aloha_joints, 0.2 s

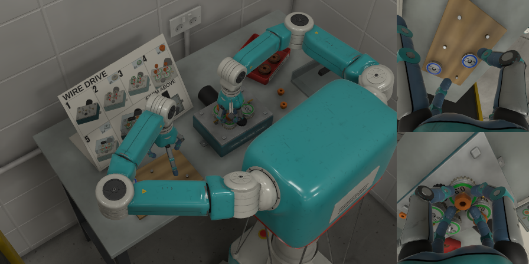R joints 90 23 -71 101 -90 92 -88, 364 10 120, -1 0 -100, 100 6 -1, 36, tips 0 -25 123, 25 0 123, 0 24 123, -25 0 123. L joints 73 74 -58 125 -83 92 -42, 378 273 149, 1 0 -100, -33 -94 0, 60, tips 0 36 123, 90 0 114, 0 -37 123, -96 0 109. Torso joints 408. Base. Camera -376 769 1453, 46 -38 -80, -66 -75 -1
[1.276, 1.290, -1.020, 2.178, -1.454, 1.614, -0.734, 0.47, 0.000, 0.036, 0.123, 0.090, 0.000, 0.114, 0.000, -0.037, 0.123, -0.096, 0.000, 0.109, 1.568, 0.405, -1.231, 1.767, -1.567, 1.609, -1.532, 0.28, 0.000, -0.025, 0.123, 0.025, 0.000, 0.123, 0.000, 0.024, 0.123, -0.025, 0.000, 0.123, 0.408, 0.000, 0.000, 0.000]

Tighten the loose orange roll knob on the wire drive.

[1.276, 1.289, -1.020, 2.178, -1.454, 1.614, -0.734, 0.47, 0.000, 0.036, 0.122, 0.095, 0.000, 0.110, 0.000, -0.036, 0.123, -0.096, 0.000, 0.109, 1.567, 0.411, -1.233, 1.775, -1.571, 1.603, -2.054, 0.29, 0.000, -0.026, 0.123, 0.025, 0.000, 0.122, 0.000, 0.025, 0.123, -0.025, 0.000, 0.124, 0.408, 0.000, 0.000, 0.000]
